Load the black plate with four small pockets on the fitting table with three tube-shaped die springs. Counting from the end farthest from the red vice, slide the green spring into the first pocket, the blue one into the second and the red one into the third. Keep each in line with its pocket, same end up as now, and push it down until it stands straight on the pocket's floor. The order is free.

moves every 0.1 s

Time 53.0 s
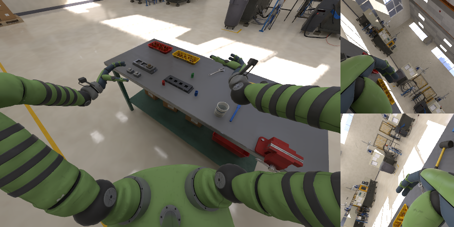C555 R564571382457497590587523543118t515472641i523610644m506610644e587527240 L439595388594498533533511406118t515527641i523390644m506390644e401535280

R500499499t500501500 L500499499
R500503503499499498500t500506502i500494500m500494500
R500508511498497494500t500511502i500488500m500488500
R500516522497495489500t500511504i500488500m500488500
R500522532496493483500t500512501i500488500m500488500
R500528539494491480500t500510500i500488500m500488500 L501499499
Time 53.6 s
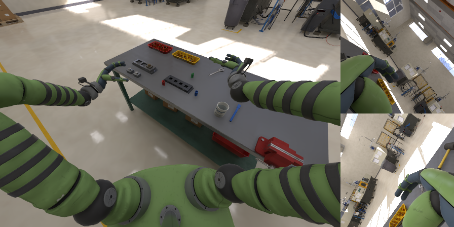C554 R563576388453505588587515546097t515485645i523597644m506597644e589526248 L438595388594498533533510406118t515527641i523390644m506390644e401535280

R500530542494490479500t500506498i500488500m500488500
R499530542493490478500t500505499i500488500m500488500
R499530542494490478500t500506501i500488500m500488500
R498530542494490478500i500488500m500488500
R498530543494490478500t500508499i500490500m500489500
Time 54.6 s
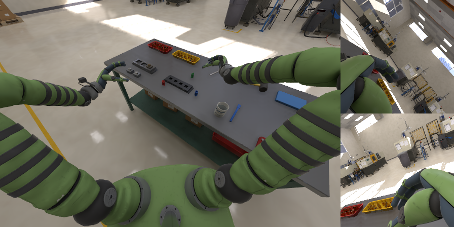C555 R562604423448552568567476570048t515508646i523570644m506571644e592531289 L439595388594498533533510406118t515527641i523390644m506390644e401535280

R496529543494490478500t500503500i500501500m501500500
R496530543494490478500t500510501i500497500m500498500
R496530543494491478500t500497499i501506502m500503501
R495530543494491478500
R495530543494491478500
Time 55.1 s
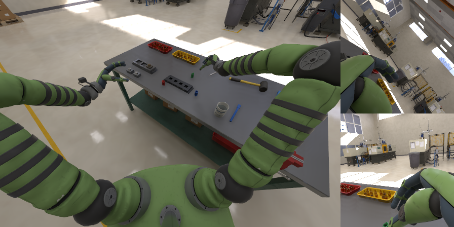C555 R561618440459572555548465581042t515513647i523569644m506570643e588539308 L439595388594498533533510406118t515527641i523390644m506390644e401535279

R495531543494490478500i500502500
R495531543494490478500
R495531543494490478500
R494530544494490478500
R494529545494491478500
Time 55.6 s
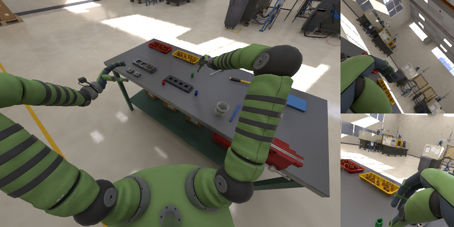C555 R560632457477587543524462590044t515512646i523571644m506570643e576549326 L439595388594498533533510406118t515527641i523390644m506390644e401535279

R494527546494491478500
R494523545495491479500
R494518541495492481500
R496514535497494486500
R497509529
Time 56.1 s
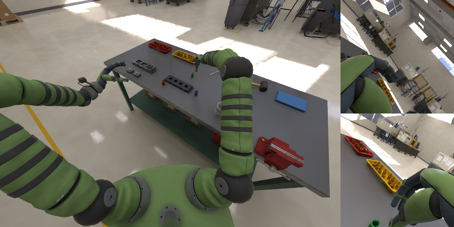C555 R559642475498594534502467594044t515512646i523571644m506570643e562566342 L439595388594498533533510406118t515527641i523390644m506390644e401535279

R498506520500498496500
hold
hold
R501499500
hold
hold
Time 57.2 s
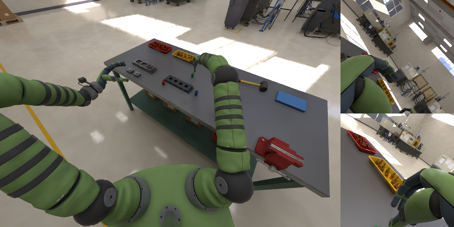C555 R557650484500594533500467594044t515512646i523571644m506570643e560579349 L439595388594498533533510406118t515527641i523390644m506390644e401535279

R497538508
R498535503
R499530500
R500523499
R501516499
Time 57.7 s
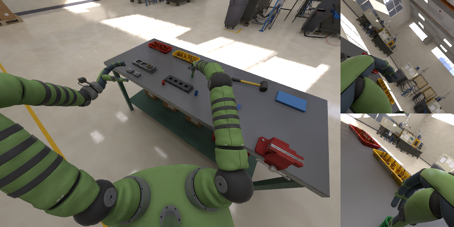C555 R556664486499594533500467594044t515512646i523571644m506570643e559589353 L439595387594498533533510406118t515527641i523390644m506390644e401535279

hold
hold
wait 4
R500498498
hold
hold
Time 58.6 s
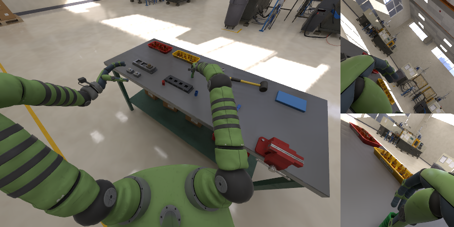C555 R556666486499594533500467594044t515512646i523571644m506570643e559590353 L439595387594498533533510406118t515527641i523390644m506390644e401535279

hold
hold
Rt500506500i500494500m500495500
Rt500512500i500489500m500489500
Rt500512500i500488500m500488500
Rt499502500i500496500m500497500
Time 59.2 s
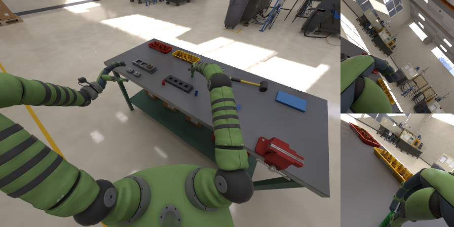C555 R556666486499594533500467594025t515522647i524562645m506561644e559590353 L439595388594498533533510406118t515527641i523390644m506390644e401535279

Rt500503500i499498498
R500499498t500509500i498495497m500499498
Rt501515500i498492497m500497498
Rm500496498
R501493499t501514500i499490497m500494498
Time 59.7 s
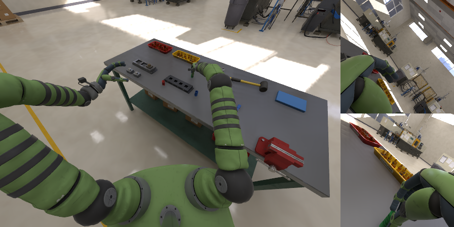C555 R556666486499594533500467594024t515524647i523562644m506563643e559589353 L439595387594498533533510406118t515527641i523390644m506390644e401535279

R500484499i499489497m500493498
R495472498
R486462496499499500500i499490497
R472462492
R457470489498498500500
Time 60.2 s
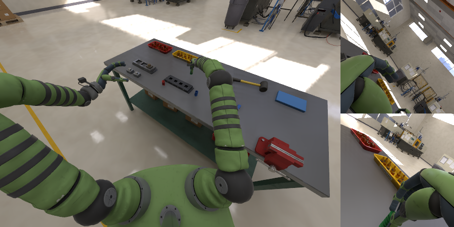C555 R551655485499595533499467595023t515524647i524561644m506562644e557584351 L439595387594498533533510406118t515527641i523390644m506390644e401535279

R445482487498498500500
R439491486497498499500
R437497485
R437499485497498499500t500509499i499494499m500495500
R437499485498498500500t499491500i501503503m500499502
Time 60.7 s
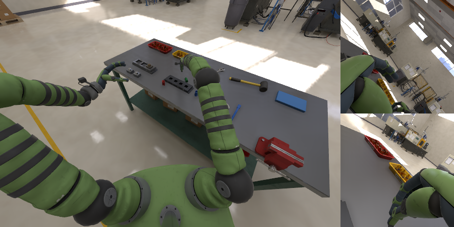C555 R526652479499596529496471596000t516538646i522551641m506554642e541579347 L439595388594498533533510406118t515527641i523390644m506390644e401535279

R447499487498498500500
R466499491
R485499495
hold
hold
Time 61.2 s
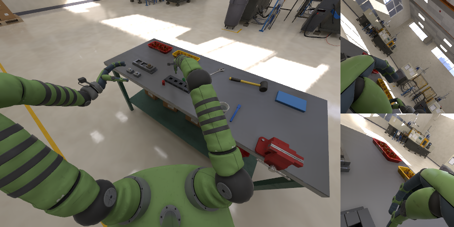C555 R515652477499596528495472596013t515527647i523555644m506555643e532579345 L439595388594498533533510406118t515527641i523390644m506390644e401535279

hold
R504499497501505503500t500498500i500502500m500502500
R508500494501510505500t500492500i500507500m500507500
R511501492502516508500t500487500i500512500m500512500
R513501490502520510500t500488499i500512500m500512500
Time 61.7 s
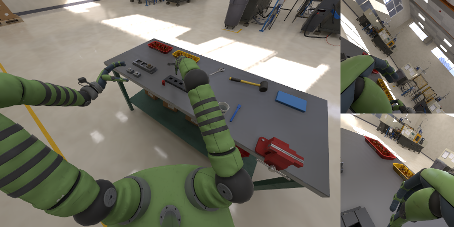C555 R517652475496596529507471595031t515518647i523564644m506564643e529578344 L439595387594498533533510406118t515527641i523390644m506390644e401535279

R514501490503522511500
R515501489503523512500t500496500i500503500m500503500
R515502489503523512500t500497500
R515501490503523512500
R514502490502523511500
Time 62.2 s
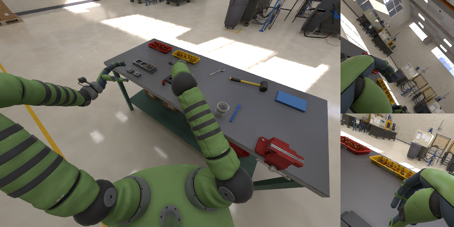C555 R522653472490593535542472586042t515513646i523569644m506569643e516578339 L439595388594498533533510406118t515527641i523390644m506390644e401535279

R514503490502523511500
R514504489502523511500
R514505489503523511500
R514505490503523511500
R513506490503523511500
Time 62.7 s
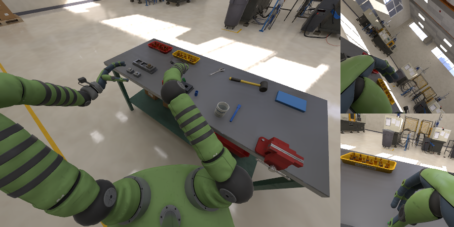C555 R527655468488590542571479567042t515513646i523569644m506569643e505585335 L439595388594498533533510406118t515527641i523390644m506390644e401535279

R513506490502523511500
R513507490502522512500
R513507490502522512500
R513508490503522512500
R512508490503522511500
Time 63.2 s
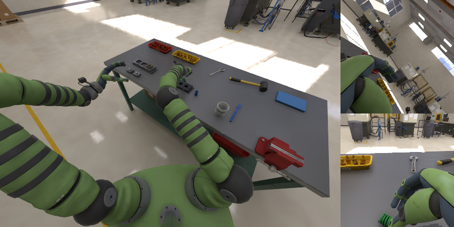C555 R532658465487586549591491540042t515513646i523569644m506569643e499592334 L439595388594498533533510406118t515527641i523390644m506390644e401535279

R511508491502520510500
R510506492501517508500
R509506493501513506500
R507503495501508504500
hold
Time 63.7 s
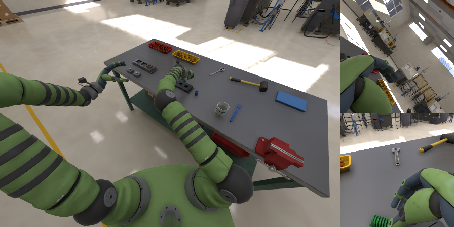C555 R535661463489584553598500521042t515513646i523569644m506569643e497597334 L439595388594498533533510406118t515527641i523390644m506390644e401535279

R502500498
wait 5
R502500499
hold
hold
hold
hold
R501500505
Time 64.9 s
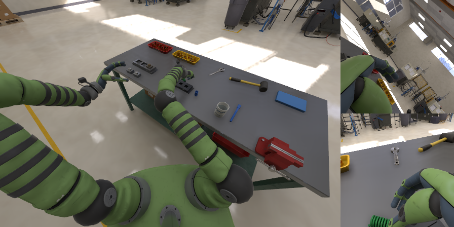C555 R536661462489584553598500521042t515513646i523569644m506569643e497597334 L439595388594498533533510406118t515527641i523390644m506390644e401535279

R501501512
R502504521500501500500
R503507526
R502513524
R502519519
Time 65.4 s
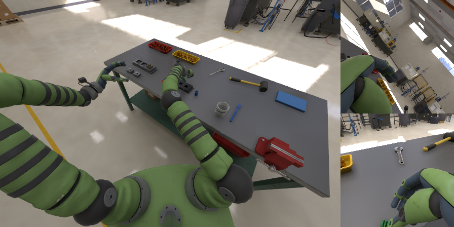C555 R536664471490584553598500520042t515513646i523569644m506569643e503603340 L439595388594498533533510406118t515527641i523390644m506390644e401535279

R501522510
R501521505
R501517500
R501512499
hold
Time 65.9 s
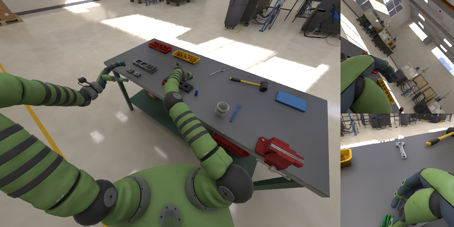C555 R536672473490584553598500520042t515513646i523569644m506569643e506610343 L439595387594498533533510406118t515527641i523390644m506390644e401535279

hold
R501500499
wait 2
Rt500505500i500495500m500495500
hold
Rt500505500i500495500m500495500
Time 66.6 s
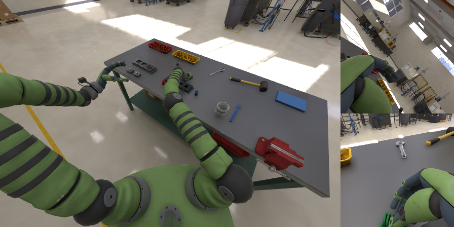C555 R536672473489584553598500520035t515516646i523565644m506565643e506610343 L439595388594498533533510406118t515527641i523390644m506390644e401535279

Rt500505500i500495500m500495500
Rt499500500i500495500m500495500
Rt500499500i500495500m500495500
Ri500495500m500501500
Ri500495500
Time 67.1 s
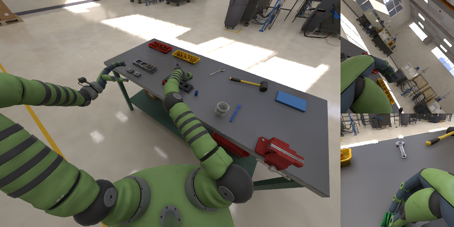C555 R536672473490584553598500520027t515517647i523558644m506560644e506610343 L439595388594498533533510406118t515527641i523390644m506390644e401535279

Ri499500500m500499500
Rt500506501i499498499m500497500
Rt500511501i499495498m500495499
Rt500514500i499492497m500495498
R501494499
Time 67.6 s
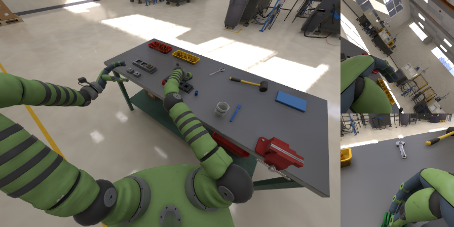C555 R536672473489584553598500520024t515520647i523557644m506560644e506610343 L439595388594498533533510406118t515527641i523390644m506390644e401535279

R501484499t501513500i499492497m500495498
R501476500498498498500t501513501m500494498
R500475500495494493500t501514501i499491497
R500479501492490488500
R500485501490487485500t502514500
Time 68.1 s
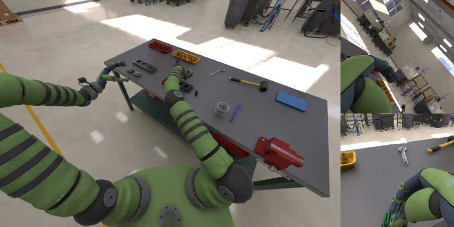C555 R536665473492587549597495525023t514520647i523556644m507560644e507606343 L439595388594498533533510406118t515527641i523390644m506390644e401535279

R499486501490486484500
R499487501489486483500
R499486501489485483500
R499487501489485483500
R500487501489485483500
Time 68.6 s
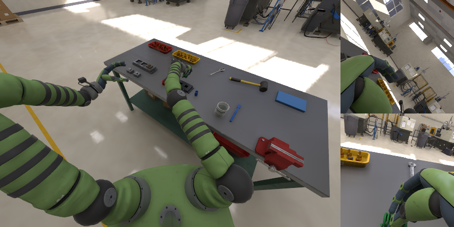C555 R536661473505594535586478546023t515520647i523556644m507559644e510606345 L439595388594498533533510406118t515527641i523390644m506390644e401535279

R501488500489485483500
R502489500489486483500
R503489500489485483500
R504491499488485483500
R506492499488485483500
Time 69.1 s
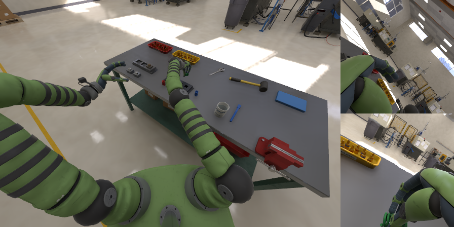C555 R537657473521595523570469564023t515520647i523556644m507559644e513606346 L439595388594498533533510406118t515527641i523390644m506390644e401535279

R507494498489486483500
R509496498489486483500
R508498497489485483500
R509500497489485483500e497505500
R509502497489485483500
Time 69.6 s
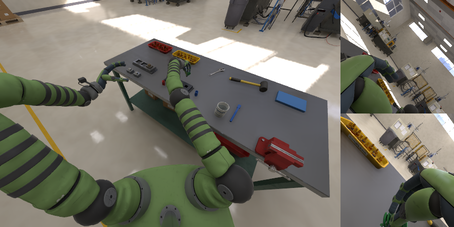C555 R541655472542590513544467584023t515520647i523556644m507559644e514606346 L439595388594498533533510406118t515527641i523390644m506390644e401535279

R509503497489486482500
R508504498489485482500
R508506497488485483500
R507507497488485483500
R506508497489485483500
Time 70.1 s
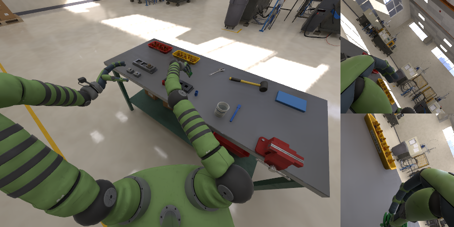C555 R545656472559580510520473594023t515520647i523556644m507559644e511607346 L439595388594498533533510406118t515527641i523390644m506390644e401535279

R505509497489486483500
R504510497489486483500
R503511497488486483500
R502513498488485483500
R501513498489486484500
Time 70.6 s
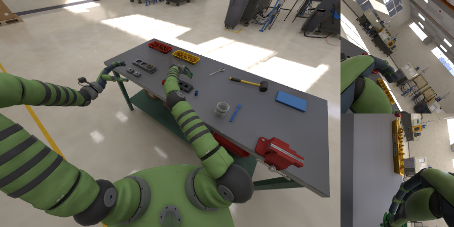C555 R548660471576564512493489599023t515520647i523556644m507559644e509609344 L439595388594498533533510406118t515527641i523390644m506390644e401535279

R502514498491488486500
R501516498494491490500
R501520498
R501518498
R501513498
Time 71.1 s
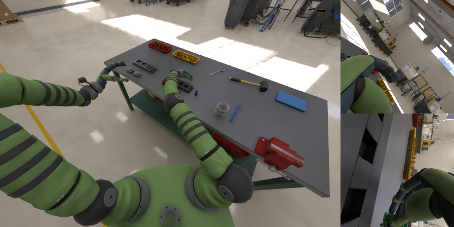C555 R548667471582554517480500598023t515520647i523556644m507559644e507613344 L439595388594498533533510406118t515527641i523390644m506390644e401535279

R501505499
hold
Rt503514500i498492497m499493497
hold
hold
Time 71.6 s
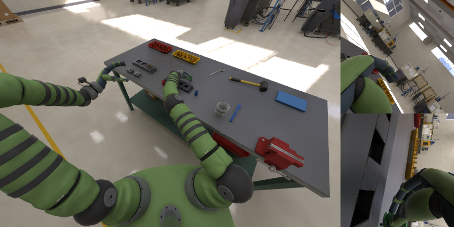C555 R548669471582554517480500598023t516520647i523556644m506559644e507614344 L439595388594498533533510406118t515527641i523390644m506390644e401535279

R501501498504500500500
R501503498507500500500
R501504498t500514501m500495498
R500503498504500500500
R501502499
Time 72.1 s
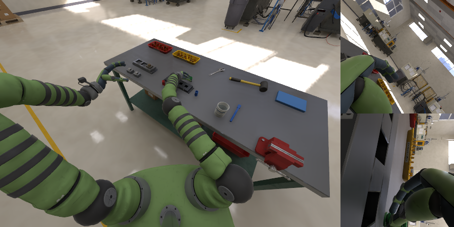C555 R548670471582553520480494598023t516520647i523557644m506559644e504616342 L439595388594498533533510406118t515527641i523390644m506390644e401535279

R501503499
hold
R501502499
hold
R502502498
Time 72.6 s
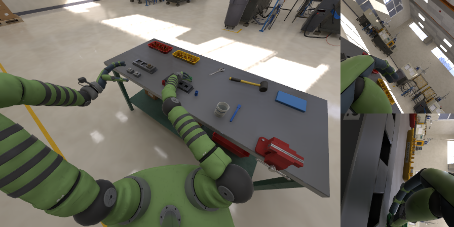C555 R548671471582553520480493598022t515521647i522557644m506559644e504617342 L439595388594498533533510406118t515527641i523390644m506390644e401535279

R501499499
hold
hold
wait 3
R502499499t501509500i500495498m500495498
Rt500503500i500498499m500499499
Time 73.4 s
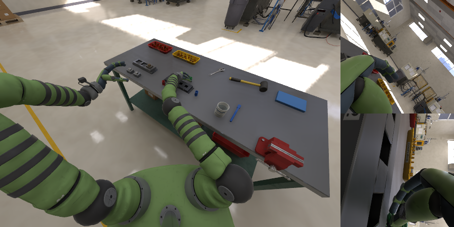C555 R548671471582553520480493598023t515521647i523557644m506559644e504617342 L439595388594498533533510406118t515527641i523390644m506390644e401535279

Rt500499500i500501500m500501500
Rt500499500i499502500m500502500
Rt500498500i500502500m500502500
Rt500498500i500502500m500502500
Rt500493500i500508500m500507500
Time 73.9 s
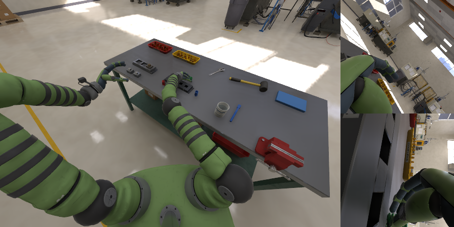C555 R548671471582553520480493598029t514517647i523560644m506563644e504617342 L439595388594498533533510406118t515527641i523390644m506390644e401535279

Rt500489499i500514500m500511500
Rt500491499
Rt500496499
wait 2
R500497498
R495491498
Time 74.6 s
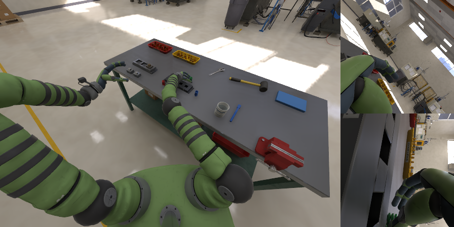C555 R548671471582553520480493598050t514508646i523573644m506573644e504617342 L439595388594498533533510406118t515527641i523390644m506390644e401535279

R490484497500500501500
R489480497501500507500
R492479497502500513500
R496479498503499520500
R499480498503499523500
